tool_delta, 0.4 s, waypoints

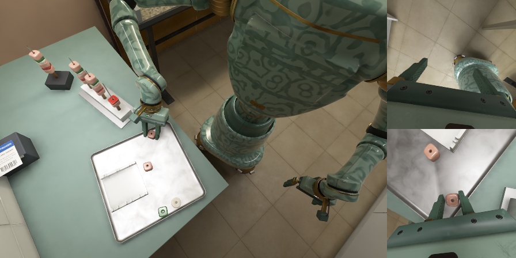R -127 636 258, -10 90 -42, -97 0 24, 34. L 458 740 62, 0 100 0, -84 0 54, 110. Base. Camera 1413, 4 91 41, 100 -5 0

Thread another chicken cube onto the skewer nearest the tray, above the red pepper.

R500500500500500499489 L500500500 B500500500
